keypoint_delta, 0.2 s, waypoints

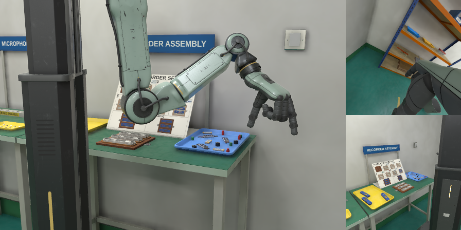R 297 224 982, 0 100 0, 75 0 -66, 82, tips 19 -13 147, 20 125 148, 8 52 89, -13 48 80. Base. Camera 399, 0 19 98, 100 -1 0

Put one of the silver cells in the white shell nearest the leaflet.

R499500499498500504506500499t500500500i500499501m501500500r500500500 B500500619
